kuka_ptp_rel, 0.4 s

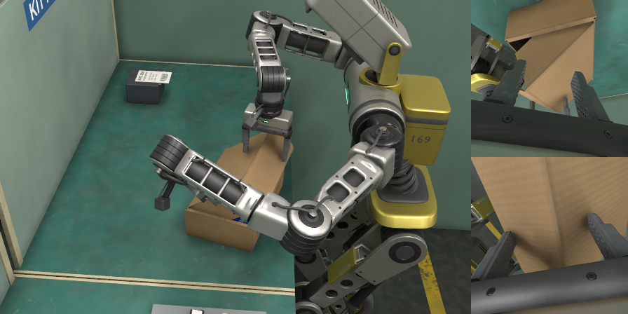R joints 104 -1 -86 99 -76 91 24, 304 89 180, 1 0 -100, 98 -22 1, 91. L joints 82 60 -66 83 119 -108 -102, 425 285 203, -27 -49 -83, 73 -66 16, 57. Torso joints 354. Base. Camera 286 1234 1028, 6 -79 -60, -99 -10 3

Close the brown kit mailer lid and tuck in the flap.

R: PTP_REL {A1 1.93, A2 -3.07, A3 -7.82, A4 5.23, A5 -12.42, A6 -2.59, A7 7.07}
R: GRIP(79.0)
